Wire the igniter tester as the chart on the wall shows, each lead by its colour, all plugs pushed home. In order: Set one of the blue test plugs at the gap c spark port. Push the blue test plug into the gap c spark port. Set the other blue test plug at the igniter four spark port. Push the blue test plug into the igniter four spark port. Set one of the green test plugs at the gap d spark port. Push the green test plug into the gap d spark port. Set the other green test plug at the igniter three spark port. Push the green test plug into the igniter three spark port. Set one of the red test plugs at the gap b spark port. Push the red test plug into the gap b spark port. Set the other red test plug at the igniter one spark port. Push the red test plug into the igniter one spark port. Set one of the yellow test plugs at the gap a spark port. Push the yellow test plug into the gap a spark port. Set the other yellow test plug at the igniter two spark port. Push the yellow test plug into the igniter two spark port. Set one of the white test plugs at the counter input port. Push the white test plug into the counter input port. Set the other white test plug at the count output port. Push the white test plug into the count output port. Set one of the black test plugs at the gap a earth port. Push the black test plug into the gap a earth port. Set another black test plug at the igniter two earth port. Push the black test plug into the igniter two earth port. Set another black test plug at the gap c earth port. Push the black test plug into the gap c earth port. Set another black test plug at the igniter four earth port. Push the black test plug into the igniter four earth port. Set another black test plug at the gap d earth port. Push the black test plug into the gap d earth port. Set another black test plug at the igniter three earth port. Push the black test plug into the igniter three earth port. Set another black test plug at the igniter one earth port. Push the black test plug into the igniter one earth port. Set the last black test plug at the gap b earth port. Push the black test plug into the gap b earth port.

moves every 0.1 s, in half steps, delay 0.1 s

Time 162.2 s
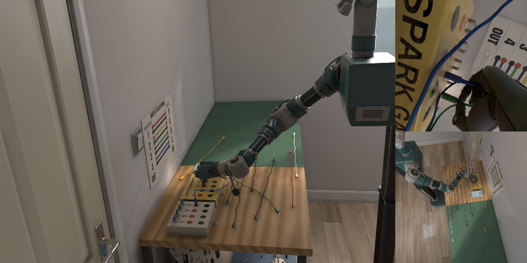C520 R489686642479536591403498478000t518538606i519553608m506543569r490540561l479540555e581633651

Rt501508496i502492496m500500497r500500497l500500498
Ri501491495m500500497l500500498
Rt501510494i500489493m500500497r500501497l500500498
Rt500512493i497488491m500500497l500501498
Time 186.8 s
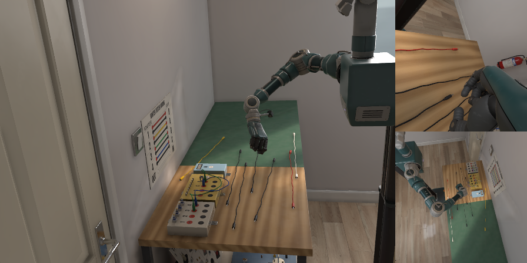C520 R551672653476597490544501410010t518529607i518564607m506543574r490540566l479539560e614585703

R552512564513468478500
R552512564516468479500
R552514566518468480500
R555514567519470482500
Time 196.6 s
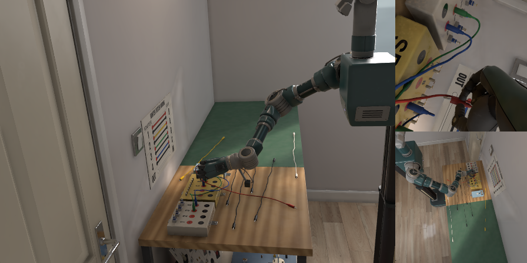C520 R483679621435531569427497432000t518535606i519555608m507545563r490543556l478542551e578622661

R499520496t500504498i501496498
Rm500500501
R501500497r500500501
Ri500497498m500499502l501499501
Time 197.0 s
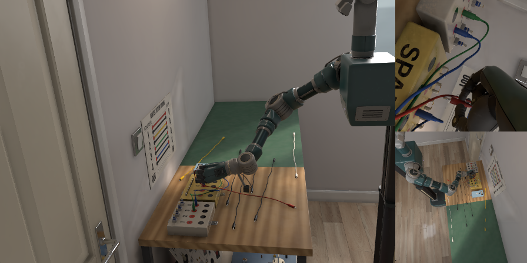C520 R483681621435531569427497432000t517535606i519555608m507545564r490543556l478542551e578624660

hold
R501506497500500504500
R501518497495500510500
R504528499495500510500
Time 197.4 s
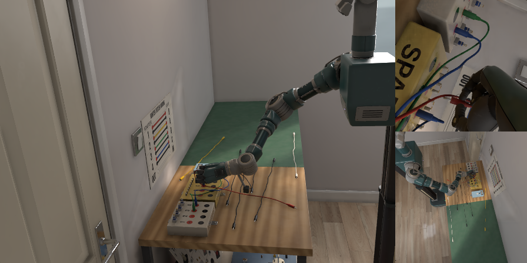C520 R483683621433530568427493432000t517535606i519556608m507544565r490543557l478541552e579625659

R504528499
R501522497
R501518497
R501512497
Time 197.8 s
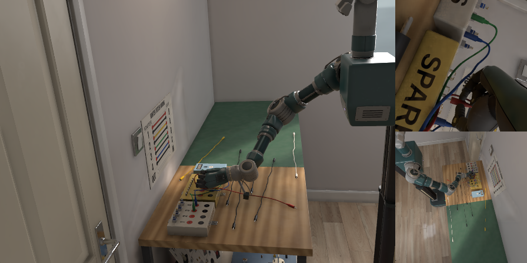C520 R483688621433529568427492432000t517535606i519556608m507544565r490543557l478541552e580629656

R501510497
R501506497
hold
hold
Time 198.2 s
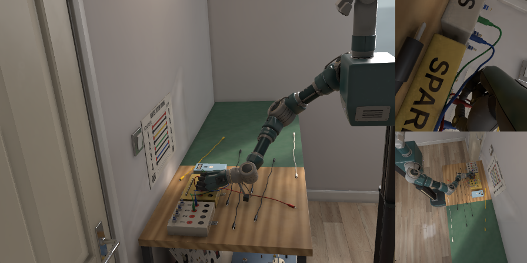C520 R483689621433529568427492432000t517535606i519556608m507544565r490543557l478541552e580629655

hold
R502500499t501506497i501494497r500499501
R502500499498500501500t501508496i502491496
R502504499497500499500t501509496m500501499r500500499l500501499
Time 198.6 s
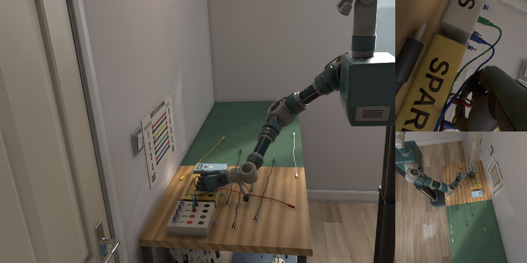C520 R483689621433530568427491432000t517535606i519555608m507544565r490542558l478541552e580629655

R504508499497500497500
R504510499497498497500t501510495i501491494m500501498
R504512499497498497500t502512494i501489493r500501499
R504512499497500497500t503513493i502487492
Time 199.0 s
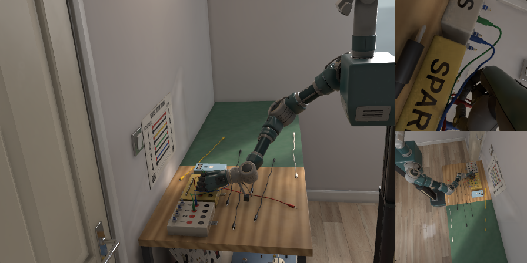C520 R483690621433532567428491432000t516536606i519555608m507545563r490543556l478542551e580629656

R504512499499500496500t503515492i502485491
Rt503517490i503484489
R503506497499500498500t504519489i504483488
hold
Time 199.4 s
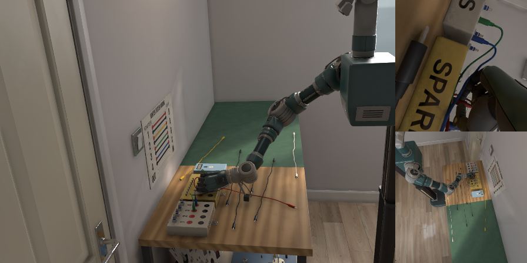C520 R483691621434534567427491432000t516536606i519555608m507545563r490543556l478542551e580629656

Ri504482488
hold
R501504497t504518489
R501500497t503514492i503488491m500499503r500499502l500499501
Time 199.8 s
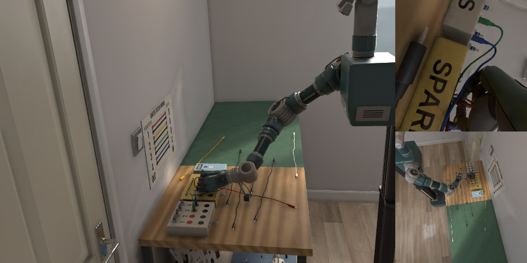C520 R483691621434534566427491432000t516536606i519555608m507545563r490543556l478542551e580629656

R501494497t502505498i501498497m500498507r500498506l501497503
Rt502498500i500505499m500499506r500498505l501498507
R501494497t501497500i499506500m500500504r500498507
R501488497503500497500i499505500m500500506l500500504e491486505
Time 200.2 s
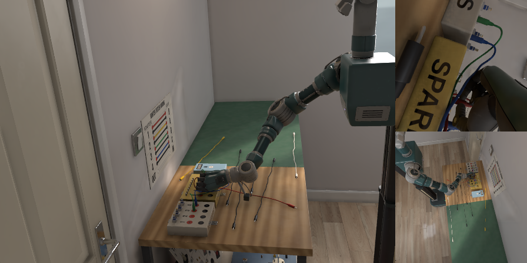C520 R483691621434534566427491432002t517534606i519559607m507544569r490541562l479539557e580629656

R501482497504500494500t500498501r500500504
R500478500505500492500m500500502l500500502
R500482500505500492500i500499500m499500501
R500486500
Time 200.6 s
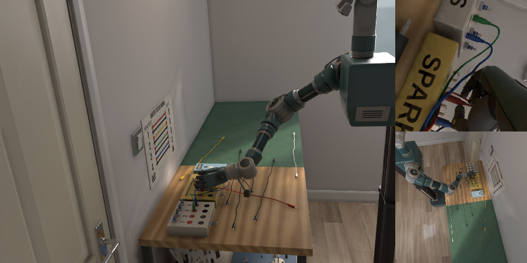C520 R483687621435536567427497432005t517533607i518562608m506544573r490541566l479539560e578625658

Rm500500501
hold
Rt500503499i500497500
Rt500505499i501495500
R501500497
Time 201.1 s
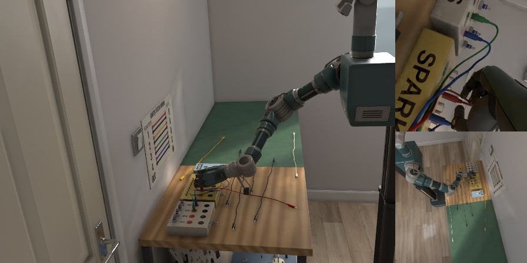C520 R483686621436536568427498432001t517535606i518559608m507543574r490541566l479539560e578625659

Rt500503500i501495500
Ri500495500
Rt500501500i499500500
Rt501504497i501494496m500500499r500500499l500500499
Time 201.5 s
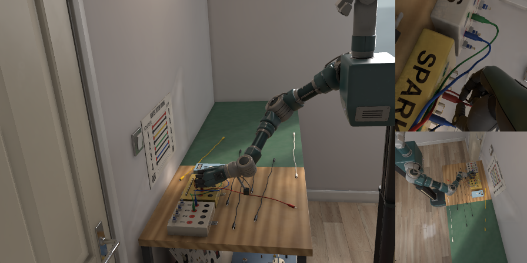C520 R483686621436536568427498432000t517537607i519555608m507543574r490541566l479539560e578625658

Rt502512493i503487492m500500497r500500497l501500497
Rt503517489i504482488
Rm500500497r500500497
Rm500500497r500500497l501500497
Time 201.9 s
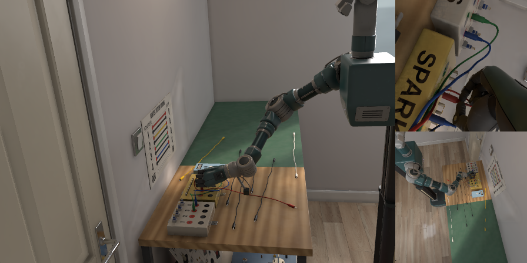C520 R483686621436536568427498432000t518538606i519553607m507543571r490541563l479539557e578625658

Rm500500497
Rt502517489m500500497r500500497
Rm500500497r499500497l500500498
R501504497
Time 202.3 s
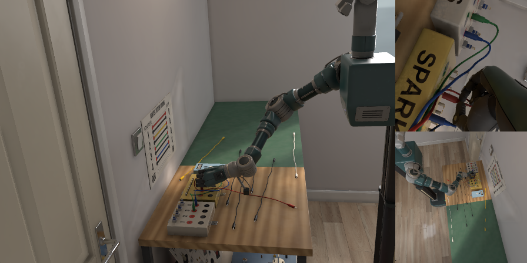C520 R483686621436536568427498432000t518538606i519553607m507544568r491540560l480539555e578625659

R503510497m500500497r500501497l500500498
R504516499
R504520500499500498500
R506524500i504483489m500501498r499501499l500501499
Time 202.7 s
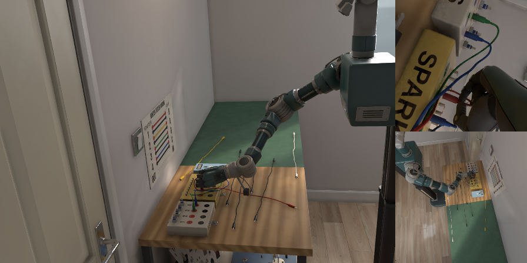C520 R483687621435535568427497432000t517538605i519553607m507544564r490541557l479539552e578626658

R506528500
R506532500
R509534501r500501499l500501499
R509534501
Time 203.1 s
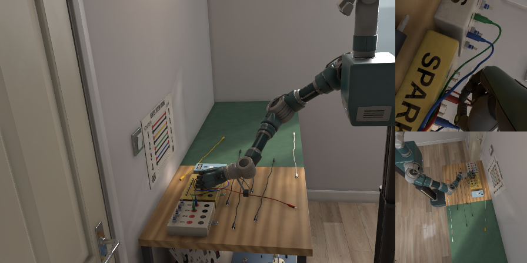C520 R483688621435535568427497432000t515539605i519553607m507545563r490542557l479540552e578627657

hold
hold
hold
R509530501
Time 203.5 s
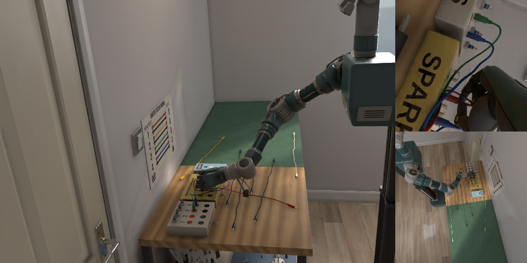C520 R483688621435535568427496432000t515539605i519553607m507545563r490542556l478541551e578627657

R508526499
R510528498
R510530498
R510532498
R510534498
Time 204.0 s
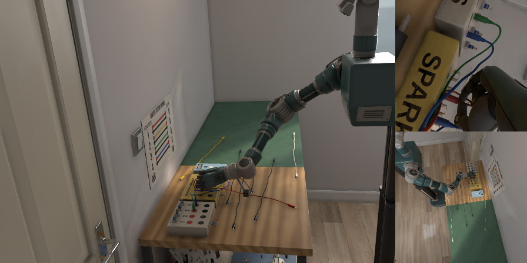C520 R483688621435535568427496432000t515539605i519553607m507545563r490542556l478541551e578627657

R510536498
hold
hold
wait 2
R511540500
